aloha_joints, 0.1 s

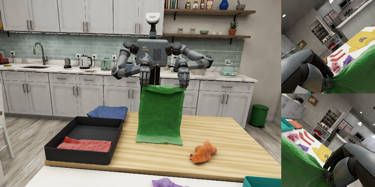R joints 36 19 -44 103 -7 -79 56, 636 -16 1128, 35 0 -94, 94 1 35, 3, tips 17 42 121, 25 61 124, 6 61 124, -13 57 121. L joints 35 65 -48 118 14 -60 72, 637 209 1134, 36 2 -93, -93 -2 -36, 1, tips 16 -41 122, 24 -58 126, 6 -59 126, -13 -50 121. Torso joints 800. Base. Camera 1736 33 1388, -96 -7 -28, -8 100 3
[0.605, 1.139, -0.830, 2.064, 0.246, -1.049, 1.254, 0.01, 0.016, -0.041, 0.122, 0.024, -0.058, 0.126, 0.006, -0.059, 0.126, -0.013, -0.050, 0.121, 0.627, 0.336, -0.762, 1.804, -0.120, -1.378, 0.978, 0.03, 0.017, 0.042, 0.121, 0.025, 0.061, 0.124, 0.006, 0.061, 0.124, -0.013, 0.057, 0.121, 0.800, 0.000, 0.000, 0.000]

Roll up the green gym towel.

[0.539, 1.152, -0.844, 2.107, 0.198, -1.053, 1.288, 0.00, 0.021, -0.070, 0.108, 0.022, -0.036, 0.116, 0.006, -0.046, 0.120, -0.013, -0.049, 0.121, 0.563, 0.355, -0.801, 1.857, -0.140, -1.392, 1.005, 0.00, 0.019, 0.051, 0.117, 0.024, 0.052, 0.121, 0.006, 0.057, 0.122, -0.014, 0.057, 0.121, 0.800, 0.000, 0.000, 0.000]
